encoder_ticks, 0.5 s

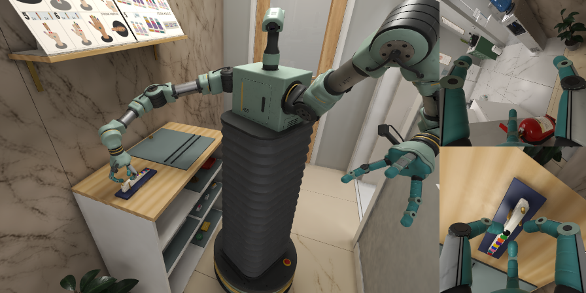R joints 79 37 -103 58 -107 85 -125, 581 -336 60, -8 6 -99, 48 -87 -9, 35, tips 0 -25 132, 25 14 134, -21 12 133. L joints 147 36 85 130 34 131 33, 251 524 392, 90 -13 -41, -26 -92 -30, 142, tips 0 82 147, 71 -41 147, -71 -41 147. Torso joints 497. Base. Camera 761 600 732, -53 -68 -51, -78 63 -1
2948,2473,877,2704,834,3020,628,35,0,-25,132,25,14,134,-21,12,133,3718,2453,3017,3523,2438,3541,2425,142,0,82,147,71,-41,147,-71,-41,147,497,0,0,2048

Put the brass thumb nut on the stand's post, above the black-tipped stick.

2963,2756,865,3093,617,2880,978,42,0,-29,132,25,15,132,-26,15,132,3718,2454,3017,3523,2438,3541,2425,142,0,82,147,71,-41,147,-71,-41,147,497,0,0,2048
